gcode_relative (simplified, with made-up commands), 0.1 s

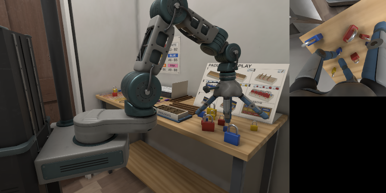R 591 -45 884, 6 -7 -100, 74 67 0, 12, tips 0 -16 157, 124 0 138, 0 15 157, -124 0 138. Base. Camera 90 -571 1146, 26 94 -24, 96 -27 -4

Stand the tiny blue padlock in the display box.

G91 G1 X0.2 Y0.0 Z-7.5 A0.0 B0.0 C0.0 S12.1
